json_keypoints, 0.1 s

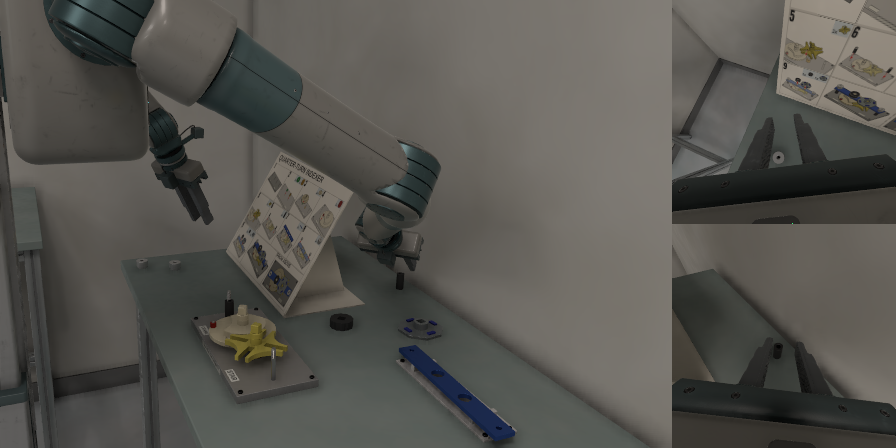R 721 182 75, 58 55 -60, 69 -73 0, 38. L 338 504 127, 41 23 -88, 49 -87 0, 34. Base. Camera -20 -1011 592, 41 86 -30, 91 -42 4
{"right": {"points": [651.0, 115.7, 146.5, 700.9, 202.9, 74.8, 740.6, 161.1, 74.8]}, "left": {"points": [289.0, 476.5, 232.5, 351.3, 481.1, 126.6, 324.9, 527.8, 126.7]}, "base": [0.0, 0.0, 0.000]}

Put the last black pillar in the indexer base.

{"right": {"points": [658.6, 129.4, 136.6, 707.7, 218.3, 66.5, 748.1, 177.2, 66.3]}, "left": {"points": [288.9, 476.5, 232.5, 351.2, 481.1, 126.6, 324.8, 527.8, 126.7]}, "base": [-0.1, -0.1, 0.000]}
